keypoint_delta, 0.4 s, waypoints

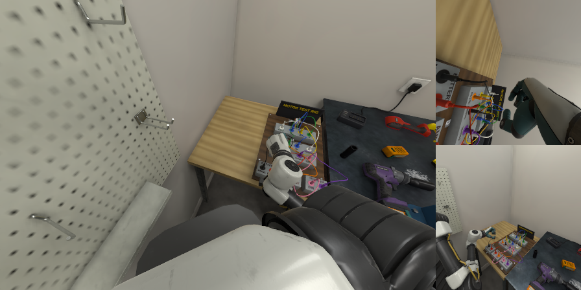R 276 497 367, 71 52 48, -50 -11 86, 10, tips 17 29 106, 17 65 108, 6 44 74, -10 40 66, -21 39 60. Base. Head -22 53. Camera 666, 0 80 60, 100 0 0

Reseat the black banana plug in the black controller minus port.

R501500502502501497498500504t499500500i500500500m500500500r500500500l500500500 B511488473
